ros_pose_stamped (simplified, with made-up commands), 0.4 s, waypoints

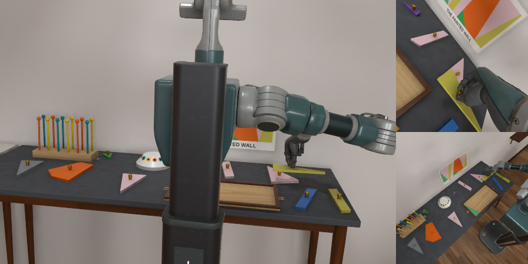R 541 -282 95, 1 -5 -100, 94 34 -1, 6, tips 14 36 126, 21 58 124, 3 57 122, -9 33 67, -20 34 61. Base. Camera -1041 -143 569, 96 14 -23, 15 -99 4
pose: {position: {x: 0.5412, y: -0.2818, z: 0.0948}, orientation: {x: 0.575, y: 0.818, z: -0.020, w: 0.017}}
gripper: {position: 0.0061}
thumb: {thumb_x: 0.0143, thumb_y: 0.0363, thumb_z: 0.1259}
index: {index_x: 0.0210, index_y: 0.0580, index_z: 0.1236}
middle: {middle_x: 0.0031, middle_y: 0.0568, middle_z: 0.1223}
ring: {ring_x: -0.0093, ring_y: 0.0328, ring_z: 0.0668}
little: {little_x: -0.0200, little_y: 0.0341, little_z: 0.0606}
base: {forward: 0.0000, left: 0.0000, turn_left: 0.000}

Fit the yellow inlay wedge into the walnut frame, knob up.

pose: {position: {x: 0.4755, y: -0.2466, z: 0.0941}, orientation: {x: 0.286, y: 0.958, z: -0.021, w: 0.025}}
gripper: {position: 0.0000}
thumb: {thumb_x: 0.0146, thumb_y: 0.0479, thumb_z: 0.1226}
index: {index_x: 0.0206, index_y: 0.0531, index_z: 0.1218}
middle: {middle_x: 0.0044, middle_y: 0.0509, middle_z: 0.1195}
ring: {ring_x: -0.0095, ring_y: 0.0321, ring_z: 0.0675}
little: {little_x: -0.0194, little_y: 0.0342, little_z: 0.0604}
base: {forward: 0.0000, left: 0.0001, turn_left: 0.000}
